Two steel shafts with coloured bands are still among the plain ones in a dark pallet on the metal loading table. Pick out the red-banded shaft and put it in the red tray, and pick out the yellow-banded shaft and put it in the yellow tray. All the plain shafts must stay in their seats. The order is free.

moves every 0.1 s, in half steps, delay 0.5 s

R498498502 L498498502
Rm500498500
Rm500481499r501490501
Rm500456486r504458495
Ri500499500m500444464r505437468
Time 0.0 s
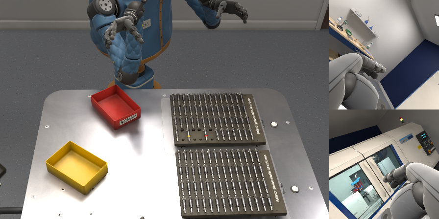C543 R476740593532520407411474463096t517487622i529606624m506607625r482607621e473814634 L585764680499502400401512501096t517513622i529394624m506393625r482393621e577828772

Rm500457457r504448448
Rm500481468r501475453
Rm500495486
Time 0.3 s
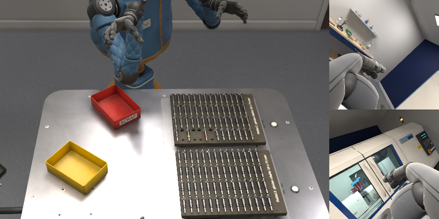C543 R476740593532520408411474463096t517487622i529606624m506602625r482605621e473814634 L585764680499502400401512501096t517513622i529394624m506393625r482393621e577828772

Rm500499494r500500492
Ri500499501m500500495
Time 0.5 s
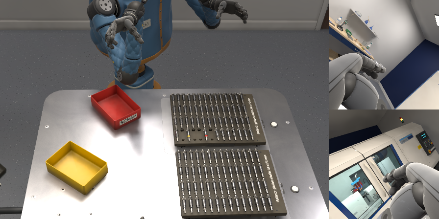C543 R476740593532520407411474463086t517487622i529606624m506574618r485579620e473814634 L585764680499502400401512501096t517513622i529394624m506393625r482393621e577828772

R510510501500504496500t500506502i499489502e512516519
R528532496501510488500t500511502i498483502m500500498e520536540
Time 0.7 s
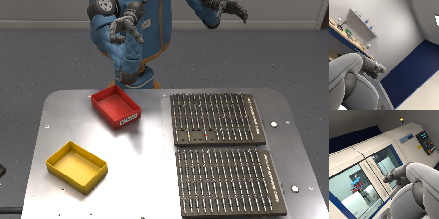C543 R476740593532520407411474463071t517487622i529605624m506544583r487540575e473814634 L585764680499502400401512501096t517513622i529394624m506393625r482393621e577828772

R539546492502518476500t500512501i499486500e522538546
R541548492501526466500t500512500i499491499
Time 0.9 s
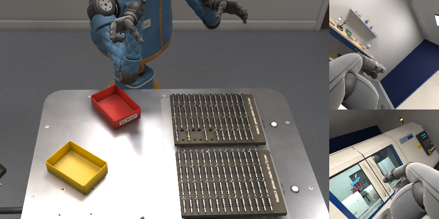C543 R476740593532520407411474463071t517487622i529605624m506544579r487540568e473814634 L585764680499502400401512501096t517513622i529394624m506393625r482393621e577828772

R538544495500530460500t500510500i499491500
R534538495500532456500t500512500i499488500
